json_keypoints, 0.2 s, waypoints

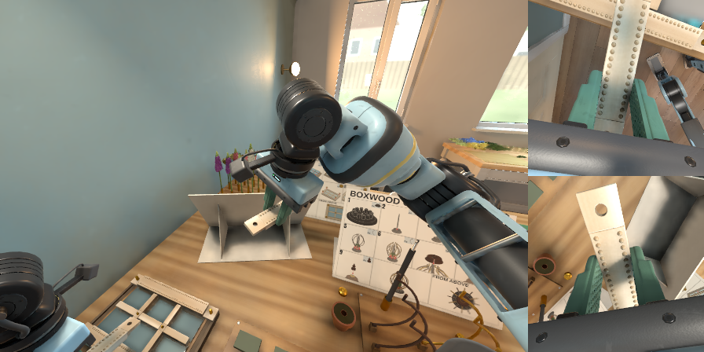R 465 -182 338, 30 3 -95, 91 28 30, 29. L 459 202 134, 0 1 -100, -64 -77 0, 29. Base. Head -24 26. Camera 200 -38 568, 82 -37 -44, -41 -91 0
{"right": {"points": [429.1, -185.8, 452.7, 442.7, -188.5, 331.1, 487.2, -174.8, 345.5]}, "left": {"points": [459.4, 201.2, 254.4, 443.4, 183.4, 134.3, 474.5, 220.9, 134.5]}, "base": [0.0, 0.0, 0.000], "head": [-0.423, 0.457]}

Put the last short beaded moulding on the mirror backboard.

{"right": {"points": [433.8, -152.6, 420.2, 456.0, -152.0, 301.9, 474.1, -145.0, 307.0]}, "left": {"points": [459.4, 201.4, 254.6, 452.6, 194.5, 134.6, 465.5, 209.9, 134.7]}, "base": [-0.1, 0.0, 0.000]}
